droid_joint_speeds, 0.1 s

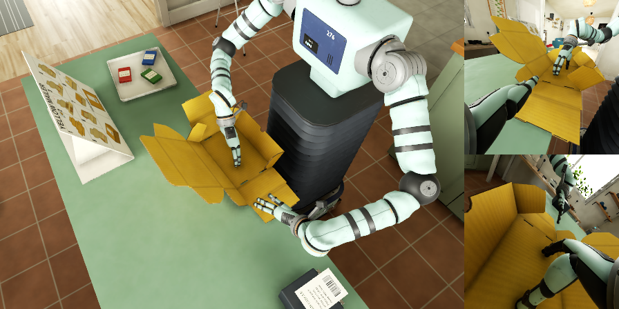R joints 40 27 -51 100 71 -71 8, 408 13 833, 1 2 -100, 30 95 2, 81, tips 13 -11 103, 18 90 104, 6 91 105. L joints 21 58 -29 82 141 -83 -6, 383 276 848, -52 -49 -70, -72 70 5, 25, tips 46 -87 62, 22 -121 81, 4 -129 85. Torso joints 286. Base. Camera 746 567 1775, -29 -48 -83, -85 52 -1

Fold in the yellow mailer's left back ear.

[0.00, 0.00, 0.00, 0.00, 0.00, 0.00, 0.00, 0.00, 0.000, 0.000, 0.000, 0.000, 0.000, 0.000, 0.000, 0.000, 0.000, 0.65, -0.42, -0.20, -1.02, 0.16, -0.41, 0.04, 0.70, 0.000, 0.000, 0.000, 0.000, 0.000, 0.000, 0.000, 0.000, 0.000, 0.000, 0.000, 0.000, 0.00]
